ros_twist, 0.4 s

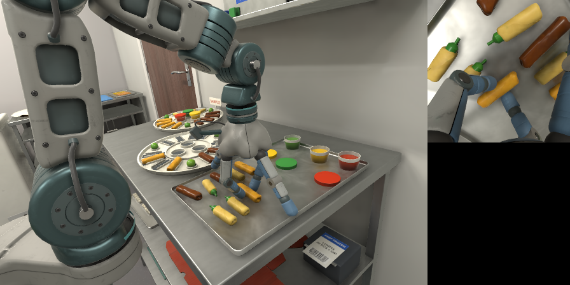R 471 -112 23, 0 4 -100, 100 1 0, 17, tips 0 -17 157, 119 0 142, 0 19 158, -119 0 143. Base. Camera 187 -472 320, 48 80 -37, 82 -56 -14

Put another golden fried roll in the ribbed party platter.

twist: {linear: {x: -0.006, y: 0.022, z: 0.058}, angular: {x: 0.00, y: 0.00, z: 0.07}}
gripper: {position: 0.002}
thumb: {thumb_x: 0.000, thumb_y: 0.000, thumb_z: 0.000}
index: {index_x: -0.003, index_y: 0.000, index_z: 0.003}
middle: {middle_x: 0.000, middle_y: 0.000, middle_z: 0.000}
ring: {ring_x: -0.002, ring_y: 0.000, ring_z: -0.002}
cmd_vel: {linear: {x: 0.000, y: 0.000}, angular: {z: 0.000}}
